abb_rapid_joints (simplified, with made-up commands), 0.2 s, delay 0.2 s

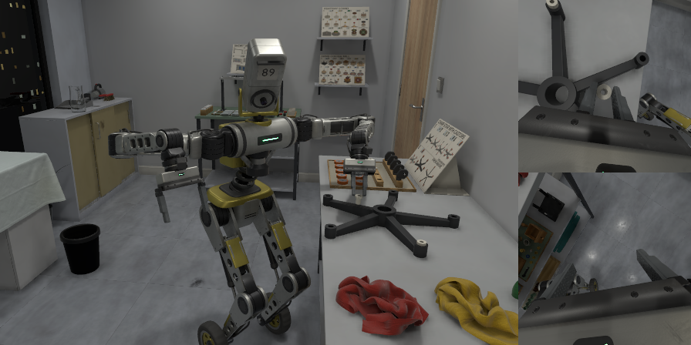R joints 81 112 -65 121 -83 81 11, 317 -470 183, 38 0 -93, 0 -100 0, 110. L joints 91 72 -90 132 -99 57 17, 406 174 121, 40 -41 -82, -72 -70 0, 27. Torso joints 314. Base. Camera 1245 -947 634, -75 59 -31, 62 79 0
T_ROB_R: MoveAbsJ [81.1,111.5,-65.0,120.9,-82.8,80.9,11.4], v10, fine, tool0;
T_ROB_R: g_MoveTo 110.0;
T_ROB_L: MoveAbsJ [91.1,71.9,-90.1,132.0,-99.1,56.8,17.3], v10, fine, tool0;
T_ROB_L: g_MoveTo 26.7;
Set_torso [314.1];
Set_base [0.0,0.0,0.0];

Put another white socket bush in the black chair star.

T_ROB_L: MoveAbsJ [88.9,49.7,-91.1,129.9,-113.9,60.9,40.5], v500, fine, tool0;
T_ROB_L: g_MoveTo 0.0;
Set_base [-0.1,0.0,0.0];
